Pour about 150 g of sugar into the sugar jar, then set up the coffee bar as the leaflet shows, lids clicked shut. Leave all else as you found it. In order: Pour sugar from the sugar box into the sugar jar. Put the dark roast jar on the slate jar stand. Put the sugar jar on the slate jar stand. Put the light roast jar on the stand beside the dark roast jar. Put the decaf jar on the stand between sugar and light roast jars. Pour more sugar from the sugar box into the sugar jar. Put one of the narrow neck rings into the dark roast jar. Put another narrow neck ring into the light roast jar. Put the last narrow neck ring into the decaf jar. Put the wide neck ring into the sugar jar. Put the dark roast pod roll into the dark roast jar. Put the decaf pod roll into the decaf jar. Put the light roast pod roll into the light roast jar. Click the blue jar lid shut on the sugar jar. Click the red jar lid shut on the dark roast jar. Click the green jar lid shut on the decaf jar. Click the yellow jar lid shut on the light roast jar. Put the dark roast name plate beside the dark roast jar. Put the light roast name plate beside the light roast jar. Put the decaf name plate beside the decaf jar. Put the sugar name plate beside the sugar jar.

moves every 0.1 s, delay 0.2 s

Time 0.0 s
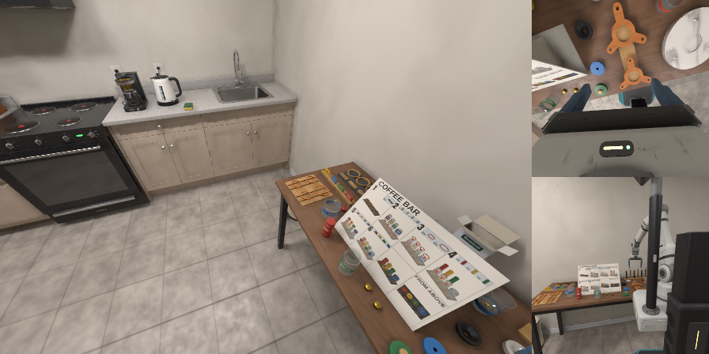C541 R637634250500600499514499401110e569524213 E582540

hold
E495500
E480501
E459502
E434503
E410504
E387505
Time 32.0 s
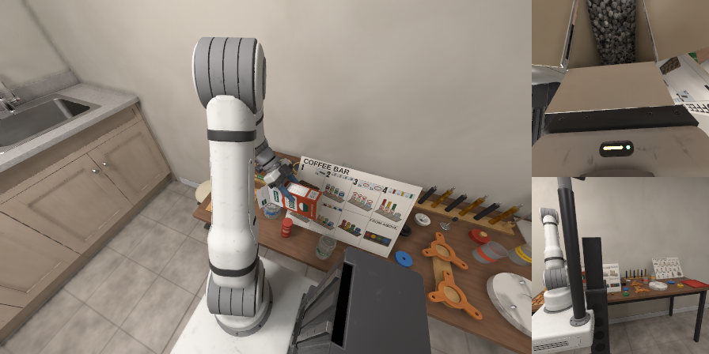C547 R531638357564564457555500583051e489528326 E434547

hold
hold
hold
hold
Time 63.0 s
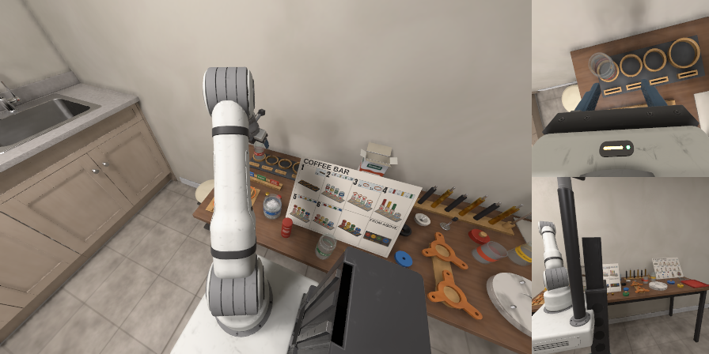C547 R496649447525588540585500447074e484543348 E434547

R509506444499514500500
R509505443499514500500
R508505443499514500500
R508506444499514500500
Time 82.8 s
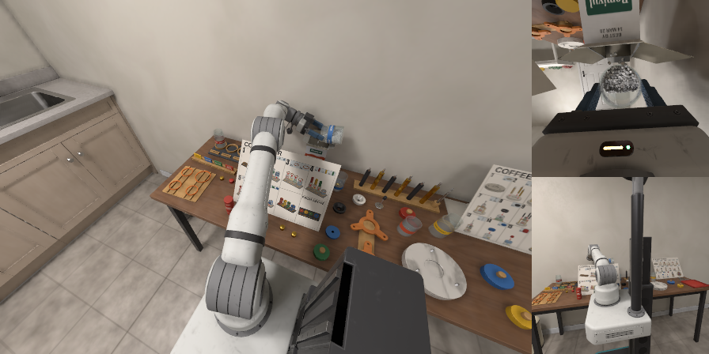C547 R571626436586530460542500591072e504584372 E434547

hold
hold
hold
hold
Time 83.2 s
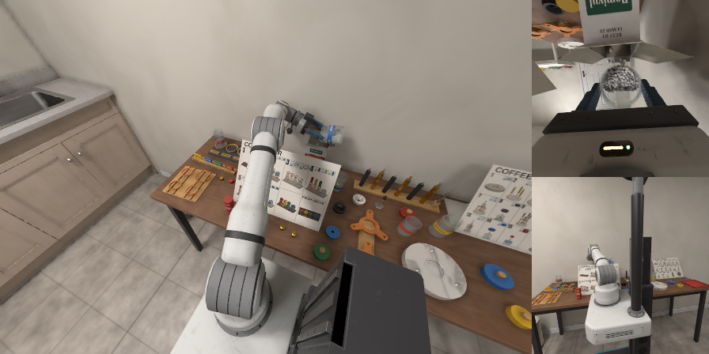C547 R571626436586530460542500591072e504584372 E434547

hold
hold
hold
hold
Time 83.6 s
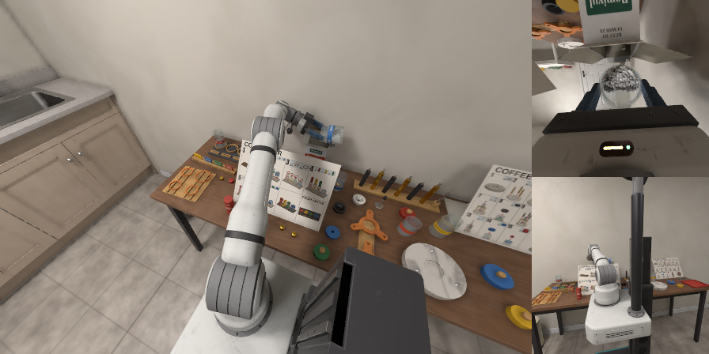C547 R571626436586530460542500591072e504584372 E434547

hold
hold
hold
hold
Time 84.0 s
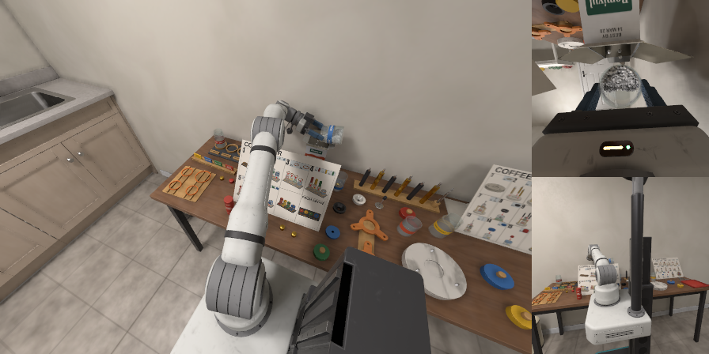C547 R571626436586530460542500591072e504584372 E434547

hold
hold
hold
hold
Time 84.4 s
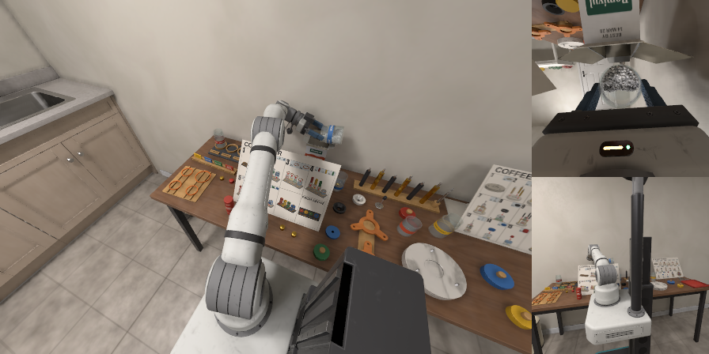C547 R571626436586530460542500591072e504584372 E434547

hold
hold
hold
hold
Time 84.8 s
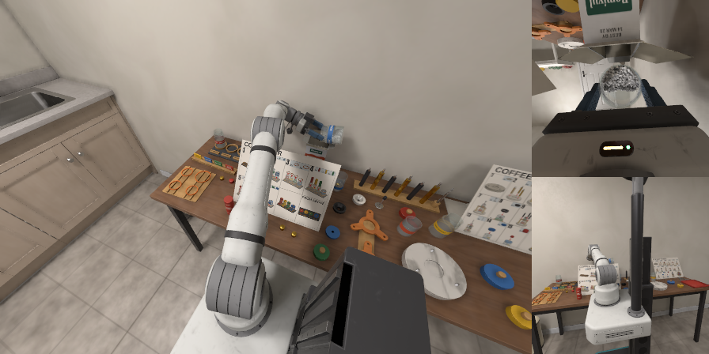C547 R571626436586530460542500591072e504584372 E434547

hold
hold
hold
hold
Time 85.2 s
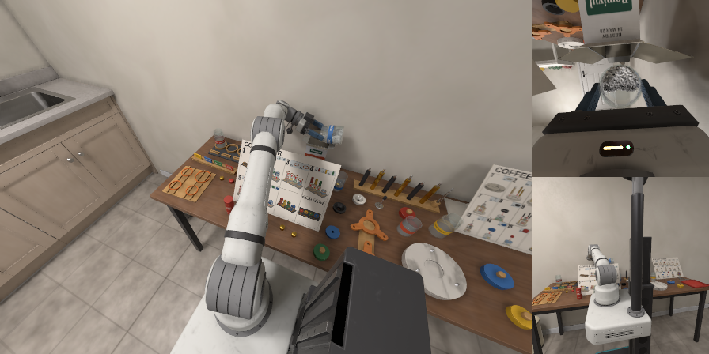C547 R571626436586530460542500591072e504584372 E434547

hold
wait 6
R500499500499500498500
R499499500498500497500
R499499500498500497500
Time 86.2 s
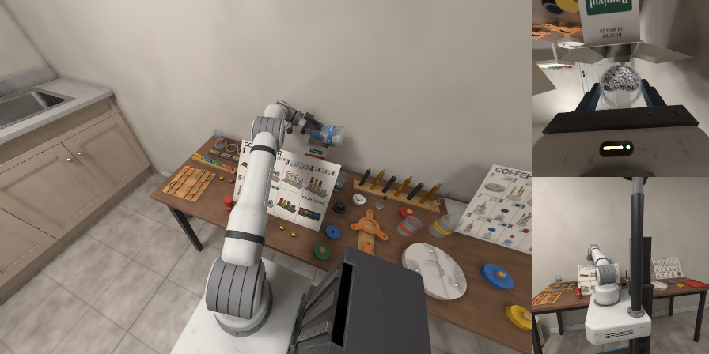C547 R571626436586530460542500591072e504584372 E434547

R499499500499500497500
hold
hold
hold
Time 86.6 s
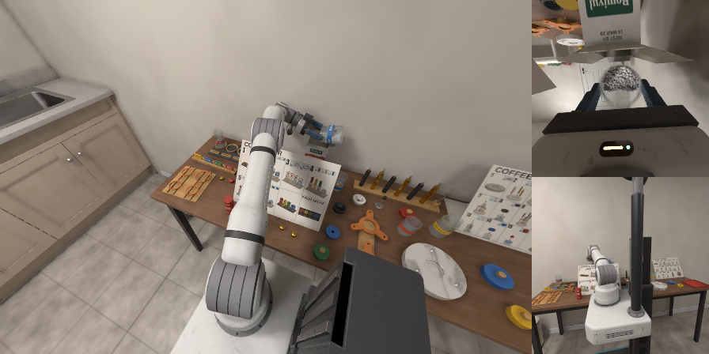C547 R571626436587526459543500590072e503585373 E434547

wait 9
R500499500499500498500
R499499500
R499499500
hold
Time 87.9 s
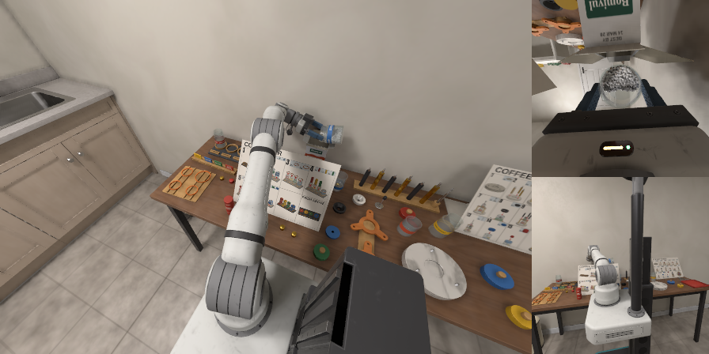C547 R571626436587526459543500590072e503586373 E434547

hold
hold
R500499500499500498500
R499499500499500497500
hold
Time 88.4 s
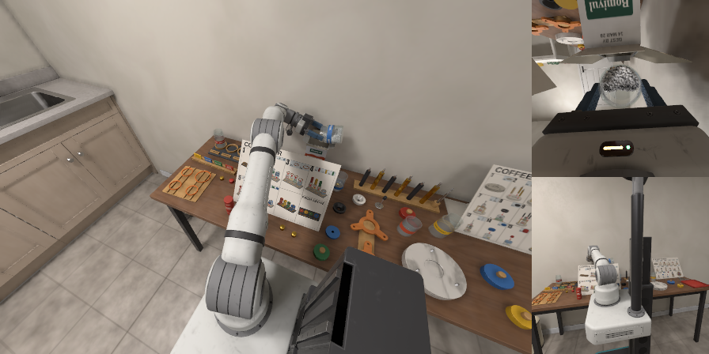C547 R570626436588525459543500590072e503586373 E434547

hold
hold
R500499500499500499500
R500499500499500498500
hold
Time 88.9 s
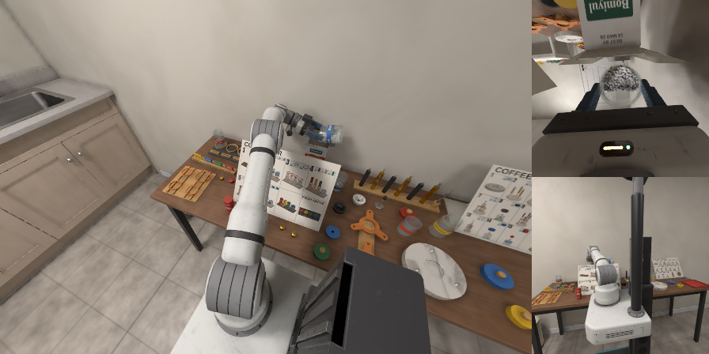C547 R570626436588523459543500590072e503587373 E434547

hold
hold
R499499499499500498500
hold
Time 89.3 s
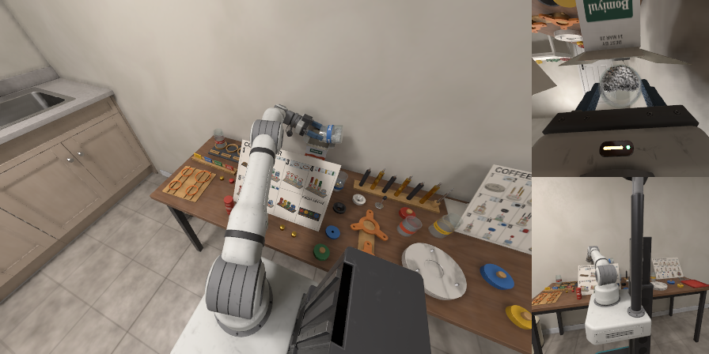C547 R570626436588522458543500590072e503587373 E434547

R499499500499500498500
hold
hold
R500498500499500499500
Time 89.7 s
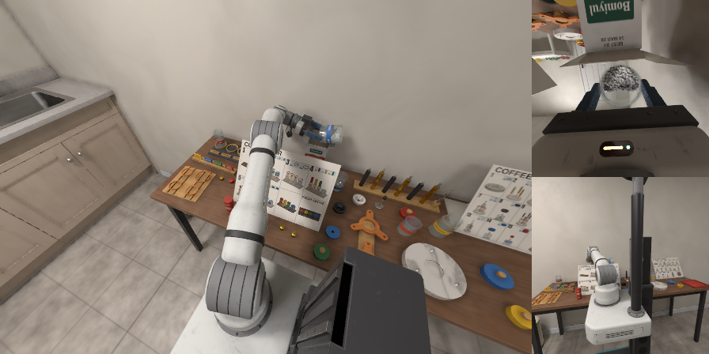C547 R570626436589520458543500590072e503588373 E434547

R500498500499500498500
hold
hold
hold
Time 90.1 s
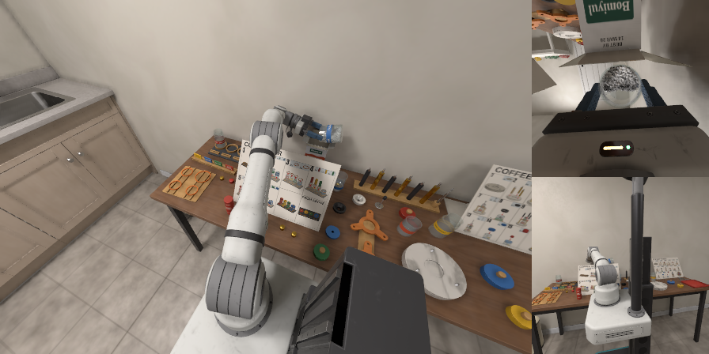C547 R570626437589518458543500590072e503588374 E434547

R499499500499500498500
hold
hold
hold
R500498499499500498500
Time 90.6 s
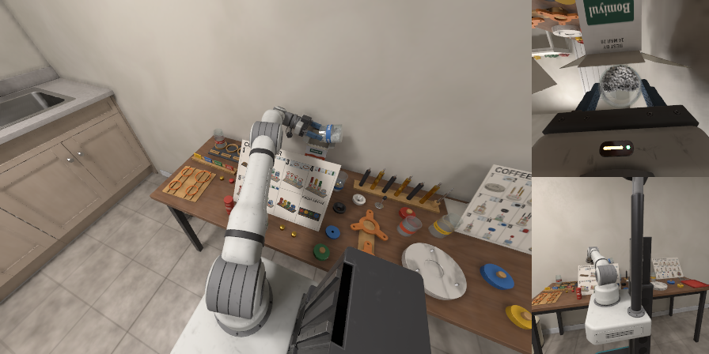C547 R570626437589517458543500590072e502589374 E434547

R499498500499500497500
R499499500
hold
hold
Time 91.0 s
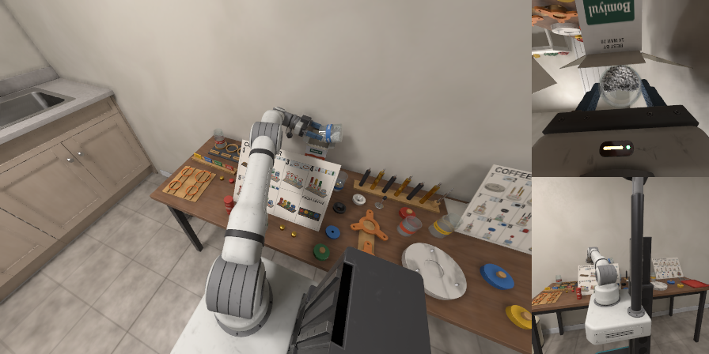C547 R570626437589515458543500590072e502589374 E434547

hold
hold
hold
hold
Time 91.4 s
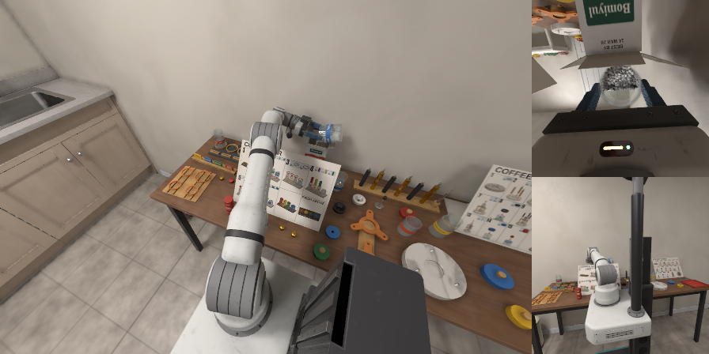C547 R570626437589515458543500590072e502590374 E434547

hold
hold
hold
hold
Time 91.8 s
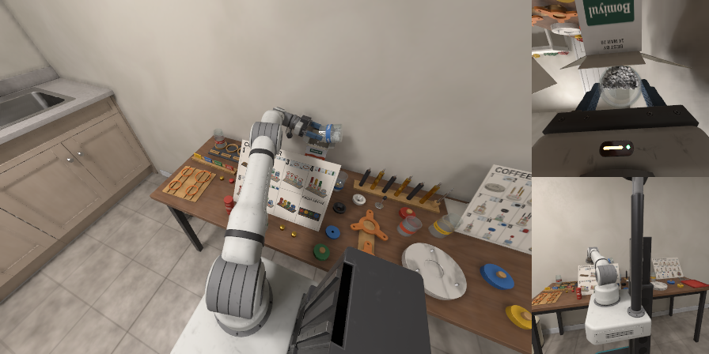C547 R570626437589515458543500590072e502590374 E434547

hold
hold
R501499499502500504500
R503499498504500509500
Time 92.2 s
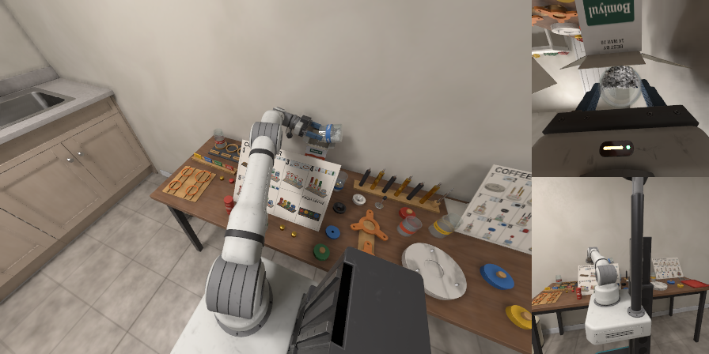C547 R570626437589515458543500590072e502590374 E434547

R504497498505500511500
R504498498505500511500
R503497498505500510500
R503496498505500510500
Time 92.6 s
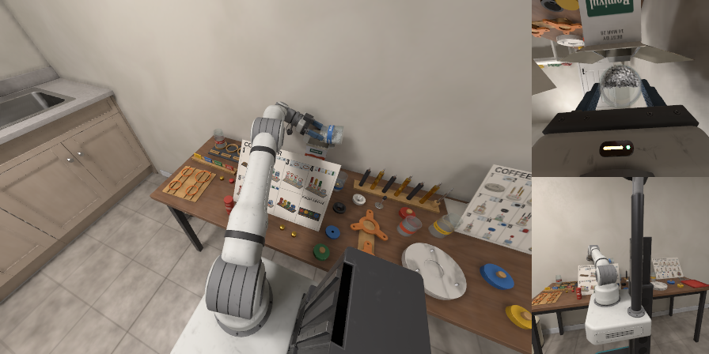C547 R571626436586530459542500591072e503585373 E434547

R504495498505500511500
R503495498505500510500
R502496499503500506500
hold
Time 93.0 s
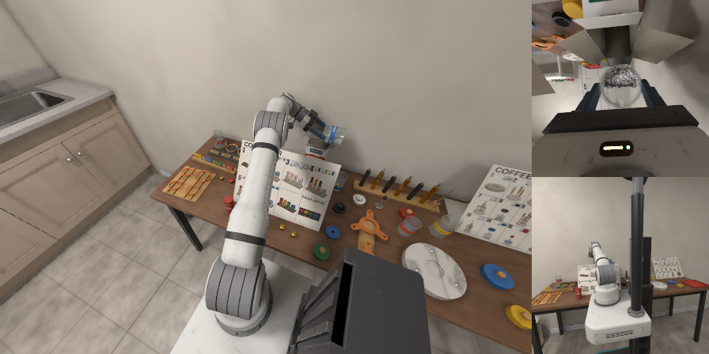C547 R573625435580547463542500591072e506578369 E434547

R500499500
hold
hold
hold
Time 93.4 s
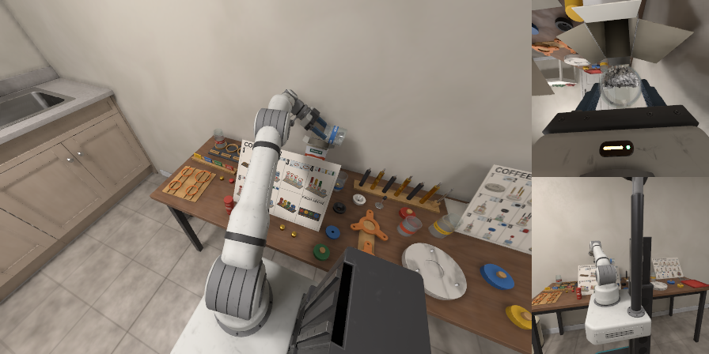C547 R573624435578550463542500591072e507576368 E434547

hold
hold
hold
hold
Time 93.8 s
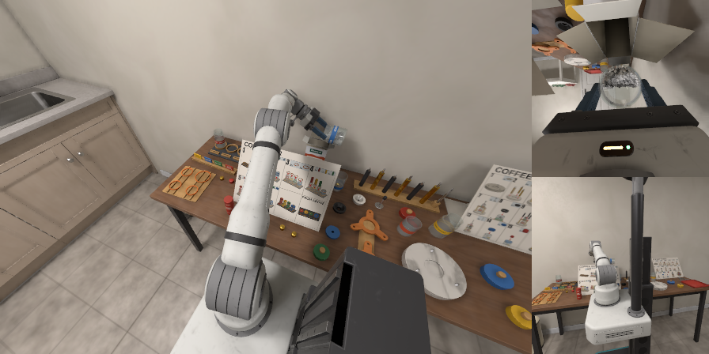C547 R573624435578550463542500591072e507576368 E434547

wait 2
R501496499502500504500
R503493499504500509500
R504490498505500511500
R503490499505500511500
R503490498505500510500
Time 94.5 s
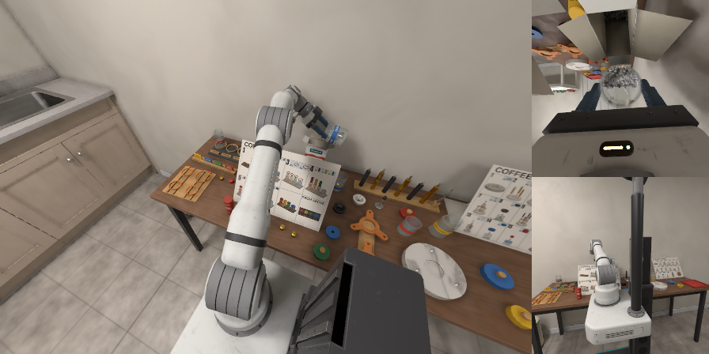C547 R574623435573559466542500591072e508573367 E434547

R503490498505500510500
R503490498505500511500
R503490499505500511500
R503490499505500511500
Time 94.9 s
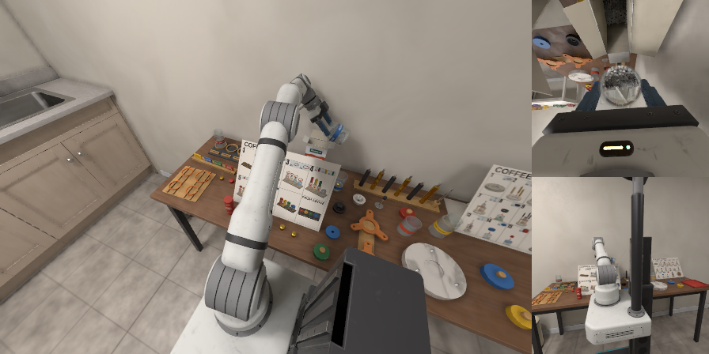C547 R575619434562573471542500591072e511568363 E434547

R502491498505500511500
R503492499505500511500
R503493499505501510500
R502495499505501510500
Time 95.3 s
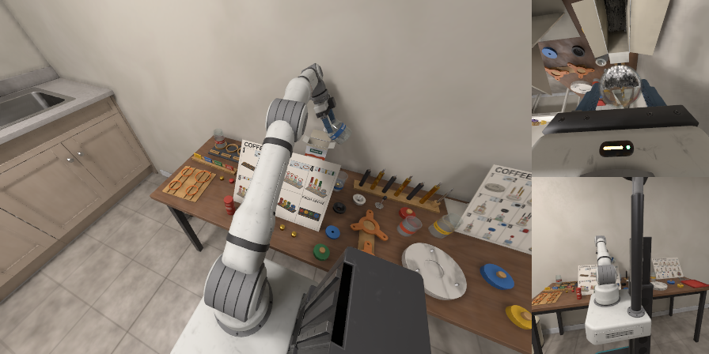C547 R576616434548585477542500591072e515566360 E434547

R501493499505500510500
R498485498504500507500
R491478498502501504500
R474480497503503505500
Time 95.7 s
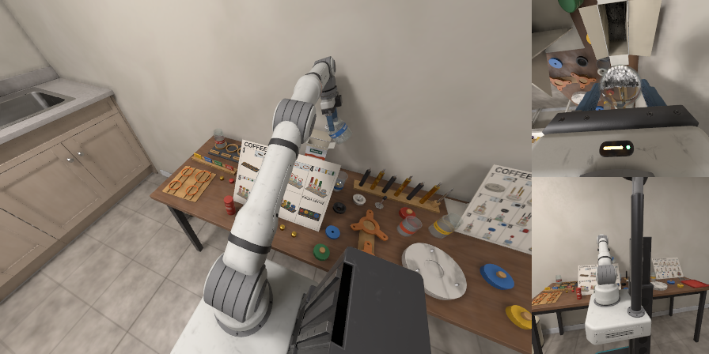C547 R577613433534593484542500591072e520565358 E434547

R458486496504506507500
R448492494505507509500
R444499495506507510500
R445505498506507511500
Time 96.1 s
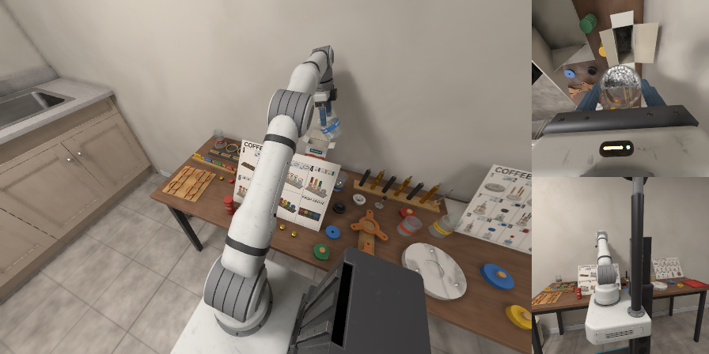C547 R567607432527595487547499589072e516558354 E434547

R445509502507508511500
R448515508508508511500
R451520513508508511500
R455525519508507510500
